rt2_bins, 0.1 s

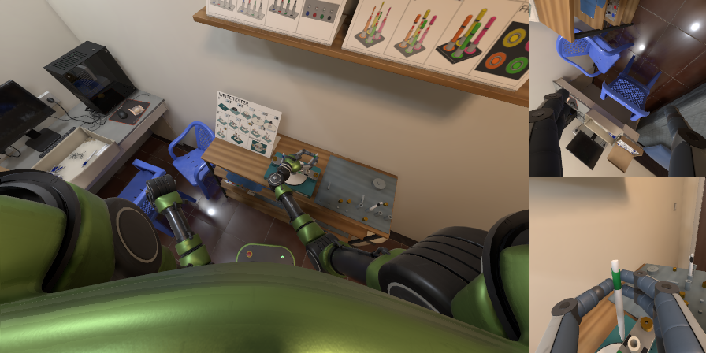R 577 -195 257, 41 -91 -10, -91 -40 -12, 5, tips 0 -12 144, 12 10 146, -12 10 146. L 327 462 224, 42 39 -82, -90 5 -44, 126, tips 0 75 145, 12 -74 147, -12 -74 147. Base. Camera 94 7 989, 44 4 -90, 8 -100 0

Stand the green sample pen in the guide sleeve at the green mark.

0 129 135 130 122 130 150 255 128 128 128 128 128 128 128 128 128 128 128 128 128 128 128 0 128 128 128 128 128 128 128 128 128 128 128 128
